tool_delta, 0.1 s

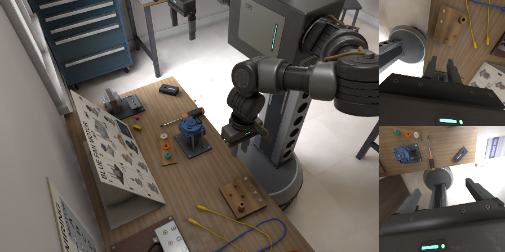R -47 519 949, 0 100 0, -53 0 85, 110. L 119 710 543, 0 100 1, -88 0 -48, 26. Base. Camera 895, -4 74 68, 100 5 0

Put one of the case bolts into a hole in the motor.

R500500500 L555490501500501499500 B500500500
